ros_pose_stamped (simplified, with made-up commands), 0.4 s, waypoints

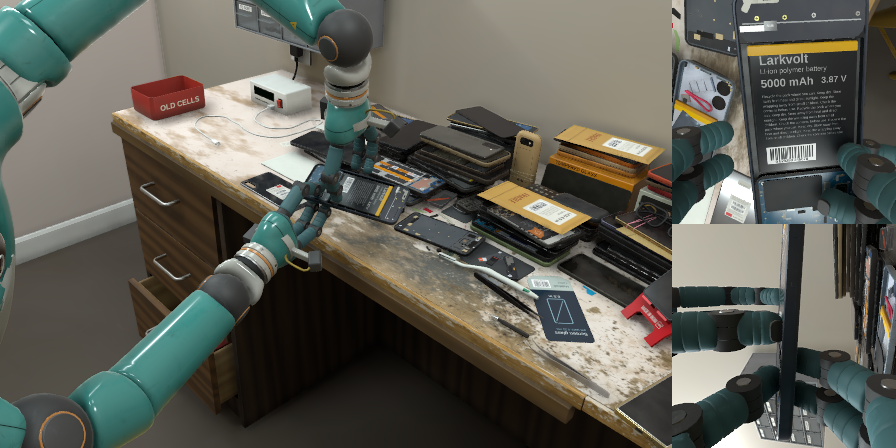R 444 396 106, 39 88 26, 6 26 -96, 2, tips 0 -9 145, 12 11 146, -12 8 146. L 489 418 126, 0 24 -97, -34 -91 -22, 65, tips 0 42 146, 12 -39 146, -12 -39 147. Camera 614 -433 560, -15 84 -52, 99 17 0
right_pose: {position: {x: 0.4441, y: 0.3960, z: 0.1056}, orientation: {x: -0.593, y: 0.138, z: -0.145, w: 0.780}}
right_gripper: {position: 0.0020}
right_thumb: {thumb_x: 0.0000, thumb_y: -0.0095, thumb_z: 0.1445}
right_index: {index_x: 0.0115, index_y: 0.0107, index_z: 0.1462}
right_middle: {middle_x: -0.0115, middle_y: 0.0085, middle_z: 0.1459}
left_pose: {position: {x: 0.4893, y: 0.4175, z: 0.1263}, orientation: {x: -0.978, y: 0.173, z: 0.019, w: 0.118}}
left_gripper: {position: 0.0645}
left_thumb: {thumb_x: 0.0000, thumb_y: 0.0424, thumb_z: 0.1457}
left_index: {index_x: 0.0115, index_y: -0.0390, index_z: 0.1465}
left_middle: {middle_x: -0.0115, middle_y: -0.0395, middle_z: 0.1468}

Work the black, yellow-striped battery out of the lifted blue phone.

right_pose: {position: {x: 0.4432, y: 0.3959, z: 0.1065}, orientation: {x: -0.592, y: 0.136, z: -0.146, w: 0.781}}
right_gripper: {position: 0.0000}
right_thumb: {thumb_x: 0.0000, thumb_y: 0.0125, thumb_z: 0.1325}
right_index: {index_x: 0.0115, index_y: -0.0113, index_z: 0.1353}
right_middle: {middle_x: -0.0115, middle_y: -0.0089, middle_z: 0.1373}
left_pose: {position: {x: 0.4980, y: 0.4127, z: 0.1264}, orientation: {x: -0.951, y: 0.279, z: 0.038, w: 0.130}}
left_gripper: {position: 0.0522}
left_thumb: {thumb_x: 0.0000, thumb_y: 0.0377, thumb_z: 0.1448}
left_index: {index_x: 0.0115, index_y: -0.0394, index_z: 0.1465}
left_middle: {middle_x: -0.0115, middle_y: -0.0395, middle_z: 0.1464}
